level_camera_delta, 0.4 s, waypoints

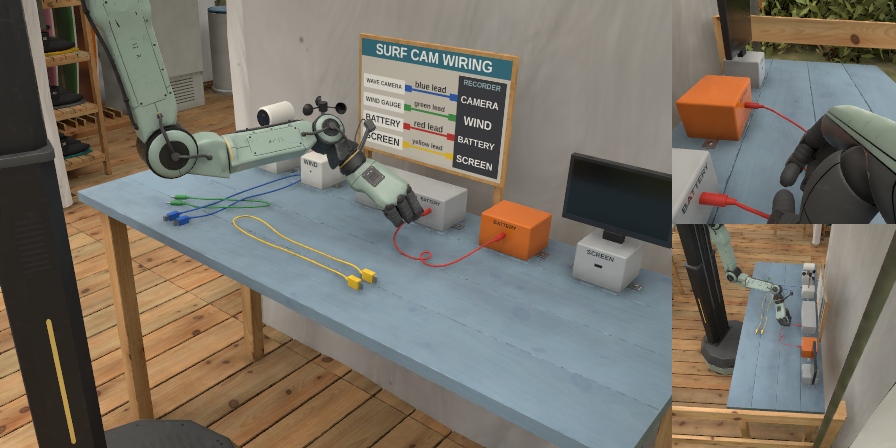R 160 631 1395, 44 85 30, 57 0 -82, 0, tips 22 43 129, 25 69 131, 7 52 89, -14 48 79. Base. Camera 1491, 0 42 91, 100 0 0

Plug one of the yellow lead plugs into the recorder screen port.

R455498447507554482500t500500500i500500500m500500500r500500500 B500500500
